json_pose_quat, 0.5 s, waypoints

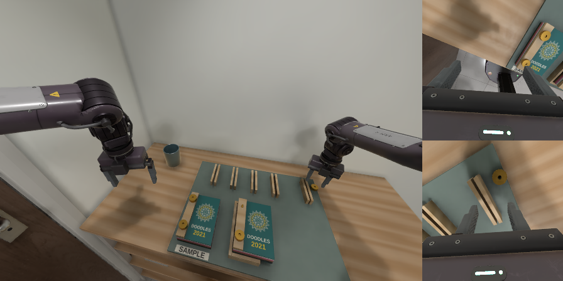R 530 -524 99, 0 1 -100, -65 -76 -1, 52. L 481 198 263, 0 0 -100, 0 -100 0, 110. Base. Camera 143 -11 658, 80 -9 -60, -11 -99 0
{"right": {"position": [0.530, -0.524, 0.099], "rotation": [0.004, -0.937, 0.349, 0.003], "gripper": 0.052}, "left": {"position": [0.481, 0.198, 0.263], "rotation": [0.001, -1.000, 0.000, 0.001], "gripper": 0.110}, "base": [0.000, 0.000, 0.000]}

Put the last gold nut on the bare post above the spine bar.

{"right": {"position": [0.551, -0.567, 0.077], "rotation": [0.004, -0.994, 0.109, 0.000]}, "left": {"position": [0.482, 0.198, 0.263]}}
